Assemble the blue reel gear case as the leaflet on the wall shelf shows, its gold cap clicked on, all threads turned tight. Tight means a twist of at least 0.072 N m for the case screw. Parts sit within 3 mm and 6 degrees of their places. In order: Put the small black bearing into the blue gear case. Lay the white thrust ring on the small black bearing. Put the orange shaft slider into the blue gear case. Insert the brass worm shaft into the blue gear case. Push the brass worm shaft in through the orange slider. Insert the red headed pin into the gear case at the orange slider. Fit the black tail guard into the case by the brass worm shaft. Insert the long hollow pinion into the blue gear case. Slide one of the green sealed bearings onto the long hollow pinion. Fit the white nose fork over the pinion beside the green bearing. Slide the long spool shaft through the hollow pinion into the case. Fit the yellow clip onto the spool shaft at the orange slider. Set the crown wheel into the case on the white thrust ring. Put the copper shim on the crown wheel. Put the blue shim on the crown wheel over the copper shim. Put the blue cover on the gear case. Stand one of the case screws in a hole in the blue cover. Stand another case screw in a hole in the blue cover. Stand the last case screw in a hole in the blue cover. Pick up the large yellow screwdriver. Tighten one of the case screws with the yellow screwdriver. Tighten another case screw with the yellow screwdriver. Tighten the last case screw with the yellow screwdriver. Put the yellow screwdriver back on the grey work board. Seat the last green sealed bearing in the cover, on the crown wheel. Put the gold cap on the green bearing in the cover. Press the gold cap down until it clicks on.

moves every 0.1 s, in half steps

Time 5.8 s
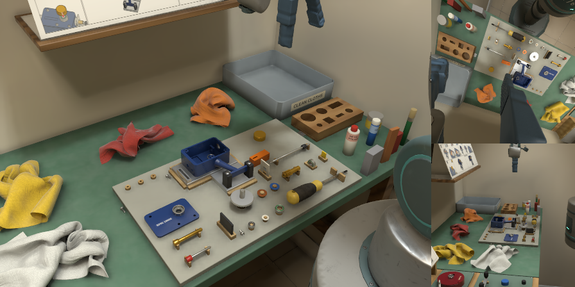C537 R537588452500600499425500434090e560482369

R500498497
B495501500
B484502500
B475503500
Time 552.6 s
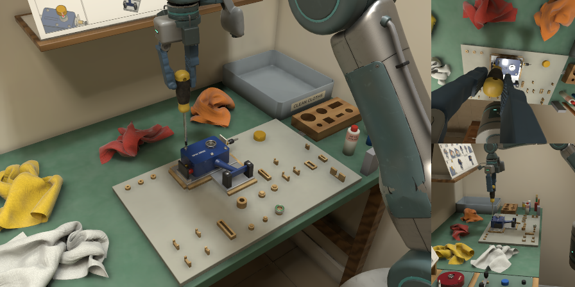C537 R483611448504600497592498540031e537534374

R497498497
hold
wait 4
R501498498
R501500498
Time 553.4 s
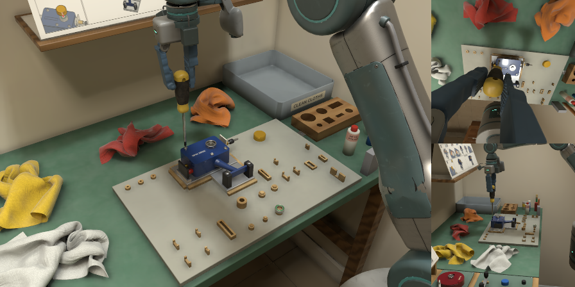C537 R483611448504600497592498540031e537534374

hold
R501500498
R501500498
R502502496
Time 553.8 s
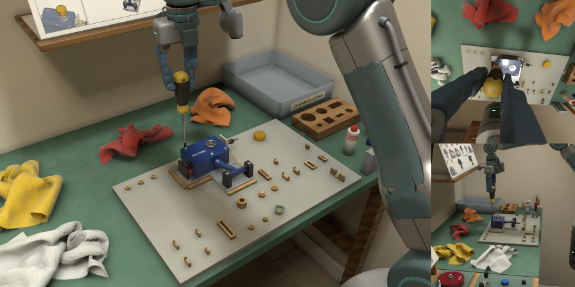C537 R482612448504600497592498540031e537534375

hold
R501500498
R501500498
R501502498
R501498498
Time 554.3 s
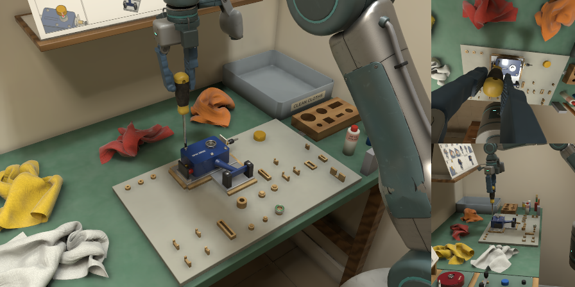C537 R483612448504600497592498540031e537534375

hold
hold
hold
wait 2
R502500496502502501500
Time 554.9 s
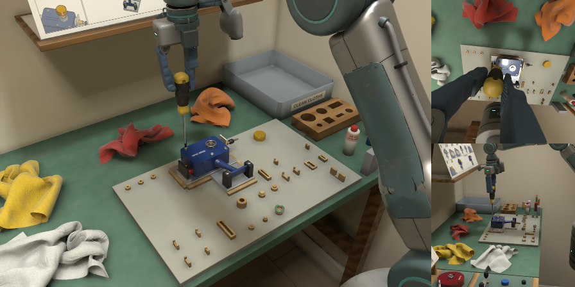C537 R483612448504600497592498540031e537534375

R502502496502506501500
R502502496
hold
hold
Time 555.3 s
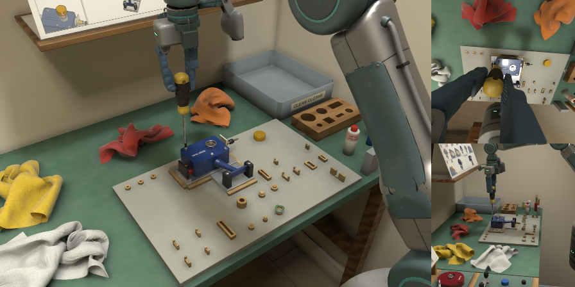C537 R483612448504600497593498537031e537534374

R505504493499528502500
R506504490499558502500
R507504485500584500500
R503504482500600500500
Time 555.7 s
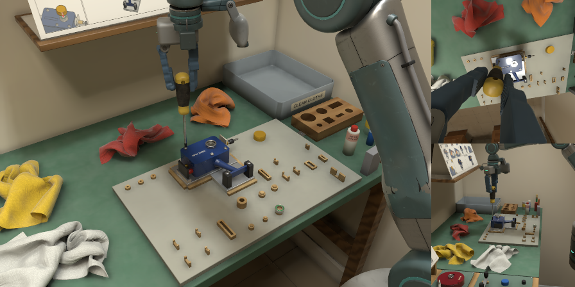C537 R484612447502600497600498503031e538533373

R502504482498608500500
R499504482498610500500
R496504484498610501500
R492504484498612501500
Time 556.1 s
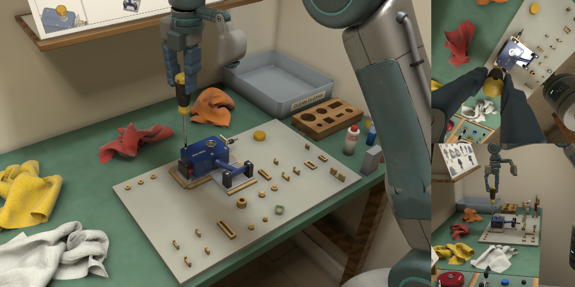C537 R483612443499600497572498431031e540530370

R490504487499612501500
R488504489499610502500
R486504492499610502500
R485504495500610502500
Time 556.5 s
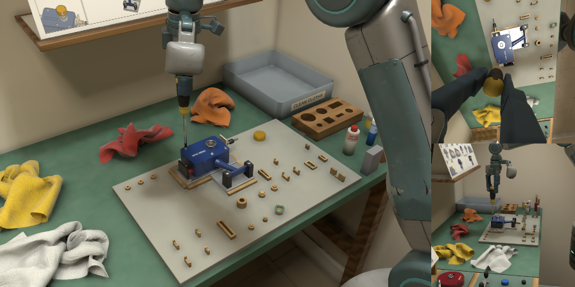C537 R481612442498600498511498401031e540529369

R486504498500612502500
R486504501500612502500
R489504505501610502500
R490504507501608502500
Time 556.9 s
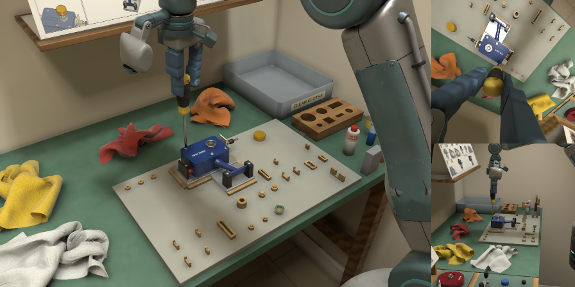C537 R478612442497600501436499423031e539530368

R493504507501594501500
R495506504502572501500
R499506502502542501500
R500504500500516500500
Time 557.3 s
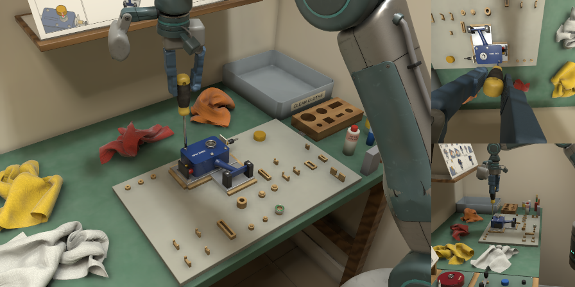C537 R476612443498600503404499473031e538531369

hold
hold
R503494497500494500500
R503488495500484500500
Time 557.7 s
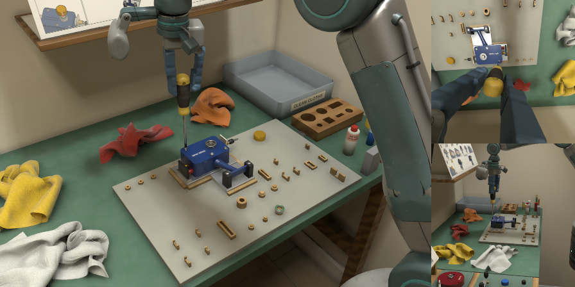C537 R476612443498600503403499476031e537531369

R506486493500466500500
R507490492500444500500
R510496491500420500500
R514498491500402500500
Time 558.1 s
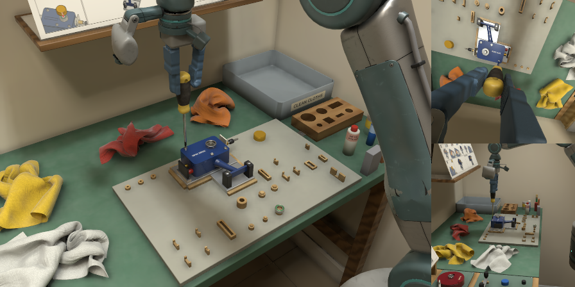C537 R477611442497600502415499447031e539529368

R518498493500394500500
R517496495499392499500
R516496500499390498500
R516498503499390498500
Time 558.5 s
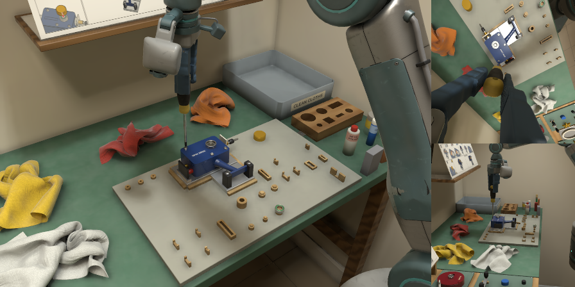C537 R480611441497600499476498403031e540529368

R515498504500392500500
R514496507500392500500
R512496509500392500500
R510498512501390498500
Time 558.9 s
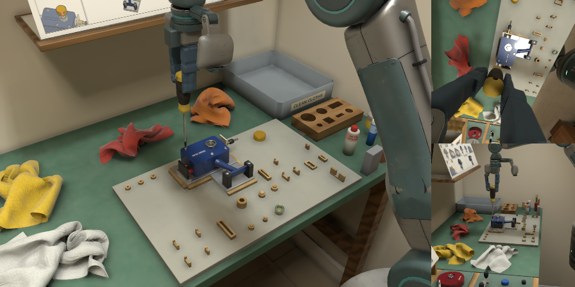C537 R483611443499600496561498421031e540530370

R506498512501390498500
R503498513502392499500
R501498513501392502500
R498498513501394502500
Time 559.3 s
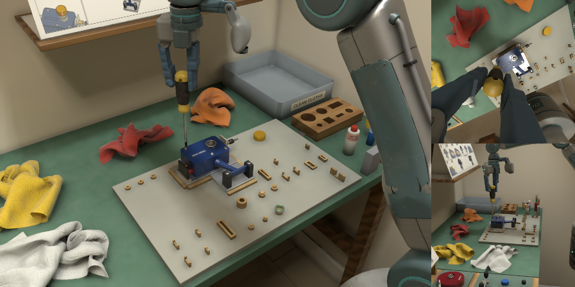C537 R484611446502600496599498488031e539532373

R497496510502408500500
R496496506502428500500
R498498502500460500500
R500500500
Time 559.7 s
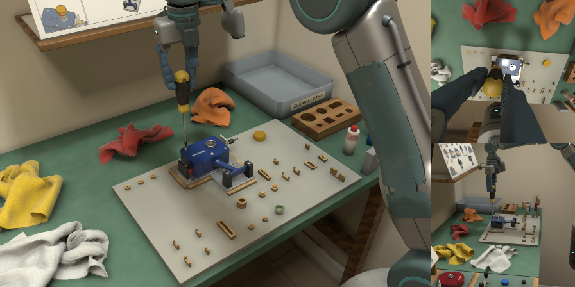C537 R483611448503600497592498539031e537534374

R501504498500502500500
R502508496500506500500
R502506496
R503502499500502500500
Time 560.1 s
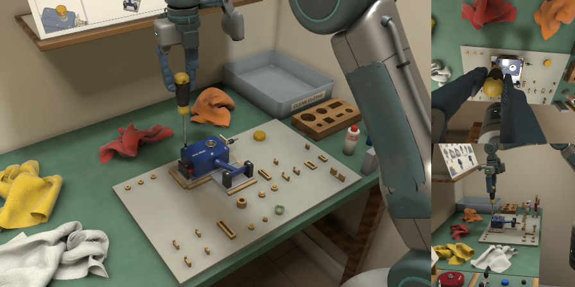C537 R483612448503600497593498537031e537534374

hold
R501502498
R501502496500504500500
R503504493500526500500
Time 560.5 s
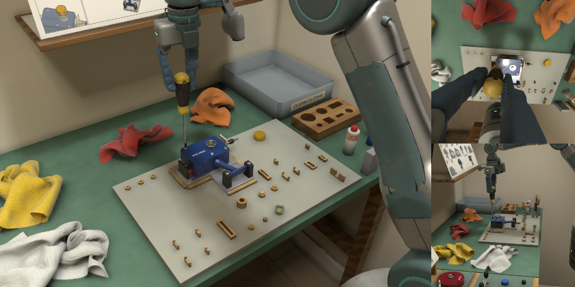C537 R483612448503600497593498537031e537534374

R504504489500554500500
R505502485500582500500
R505502483500600500500
R502502482498610500500
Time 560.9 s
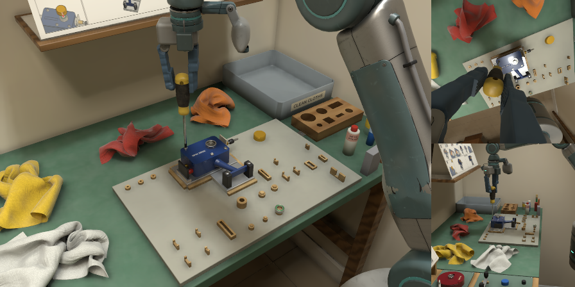C537 R484612446502600497600498493031e539532372

R499502482498612500500
R495502482498610501500
R492502484498610501500
R489502486499612501500
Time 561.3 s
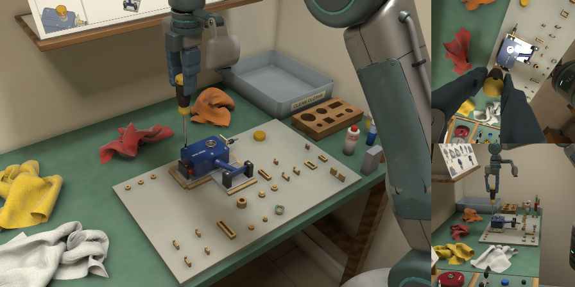C537 R483612443499600497557498418031e540530370

R488502489499612502500
R486502492499610502500
R485502495500610502500
R486502498500610502500
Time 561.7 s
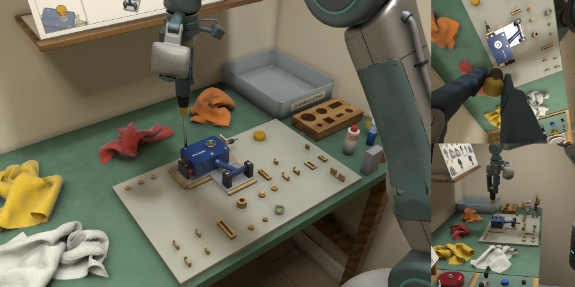C537 R480612441498600499481499402031e540529368

R486502501500612502500
R486502504501612502500
R489502505501608502500
R492502506501592501500
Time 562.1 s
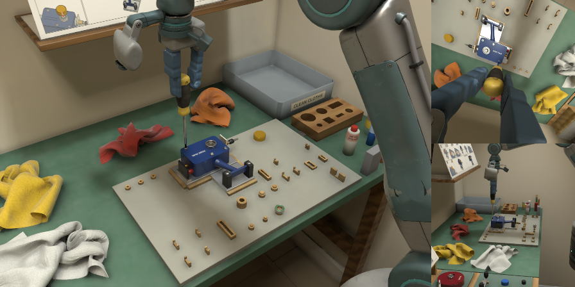C537 R477613442498600502416499445031e538530369

R495502504502572501500
R499502502501542503500
hold
hold
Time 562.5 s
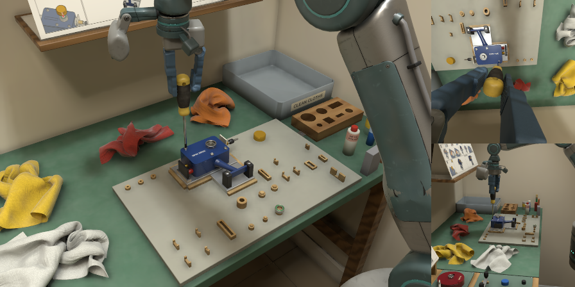C537 R476613443498600503403499476031e538530369

R500502498500500500500
R500500498
R500494498500494500500
R503488497500486500500
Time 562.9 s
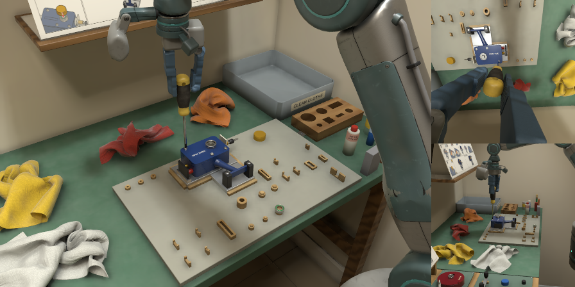C537 R476612443498600503403499475031e537531369

R506486493500466500500
R509490492500444500500
R510496491500418500500
R514498491500402500500
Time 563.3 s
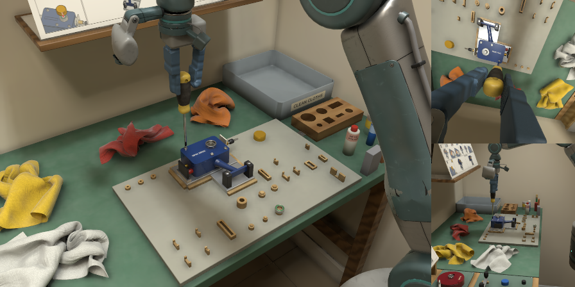C537 R477611442497600502420499440031e539529368

R516498492498394499500
R517496495499392499500
R516498500499390498500
R516498503500392500500
